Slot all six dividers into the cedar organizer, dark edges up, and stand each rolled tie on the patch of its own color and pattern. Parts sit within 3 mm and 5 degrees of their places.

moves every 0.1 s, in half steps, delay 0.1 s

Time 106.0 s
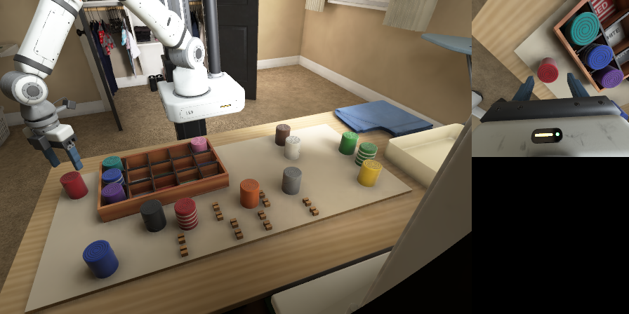C536 R376609393501600501598499478068e413491454

hold
hold
R502500501
hold
hold
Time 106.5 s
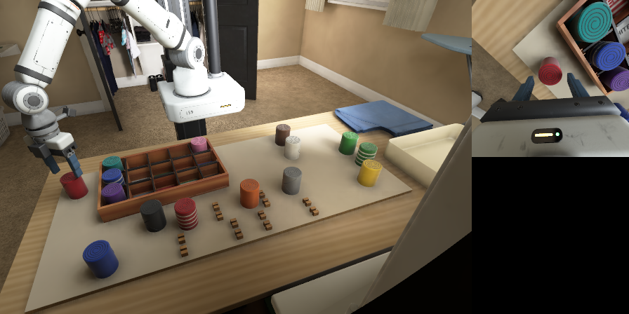C536 R375613392500600501598500478068e412493452

hold
R500514500
R500526500
R500534500
R500530500
R500522500
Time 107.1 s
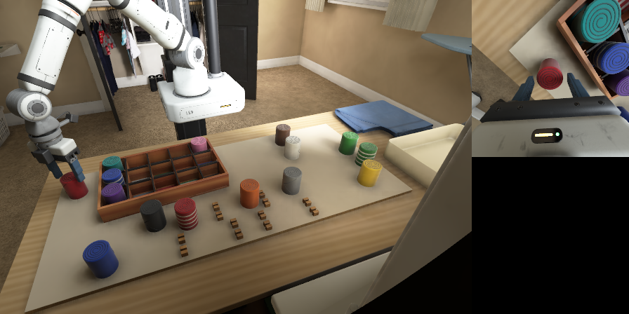C536 R375618392500600501598500478068e411495450

R500512500500500500478
R500504500
R500502500
hold
hold
